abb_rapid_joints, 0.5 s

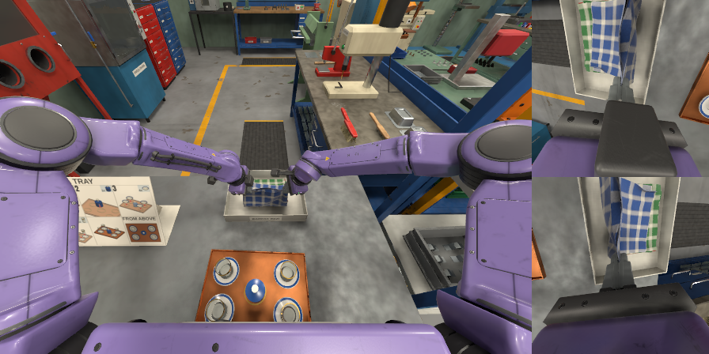R joints 119 25 42 103 92 39 -44, 540 -81 974, 27 24 -93, 94 14 31, 3. L joints 125 15 34 102 -59 -31 -25, 539 72 974, 28 -21 -94, -95 12 -30, 3. Torso joints 831. Base. Head 0 50. Camera 127 0 1542, 64 0 -77, 0 -100 0
T_ROB_R: MoveAbsJ [119.0,25.4,42.1,102.9,92.0,39.0,-43.9], vmax, fine, tool0;
T_ROB_R: g_MoveTo 3.0;
T_ROB_L: MoveAbsJ [125.4,15.2,34.0,102.4,-59.4,-31.5,-25.4], vmax, fine, tool0;
T_ROB_L: g_MoveTo 2.8;
Set_torso [830.7];
Set_base [0.0,0.0,0.0];
Set_head [0.1,50.0];

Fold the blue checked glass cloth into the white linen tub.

T_ROB_R: MoveAbsJ [116.8,24.8,42.6,100.1,93.3,39.3,-46.2], vmax, fine, tool0;
T_ROB_R: g_MoveTo 0.0;
T_ROB_L: MoveAbsJ [122.8,15.3,34.8,99.4,-58.1,-32.7,-27.5], vmax, fine, tool0;
T_ROB_L: g_MoveTo 0.0;
